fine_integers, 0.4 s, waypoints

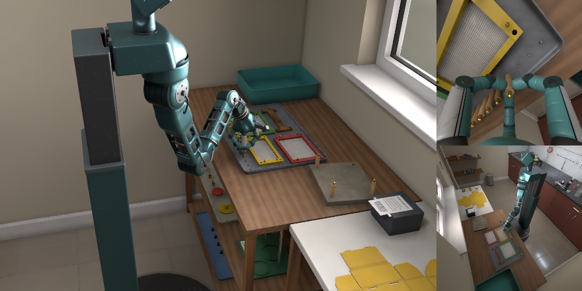R 408 257 41, 0 0 -100, -98 -19 0, 10, tips 0 -13 136, 12 7 137, -11 6 136. Base. Camera -130 -1299 1056, 23 82 -52, 96 -27 0
40803,25667,4097,-24197,20028,-64,980,0,-1311,13617,1174,678,13681,-1120,647,13640,0,0,0

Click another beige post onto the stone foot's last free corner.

40779,25654,4680,-24202,20043,-59,0,0,-898,13351,510,298,13162,-545,261,13171,-2,0,0
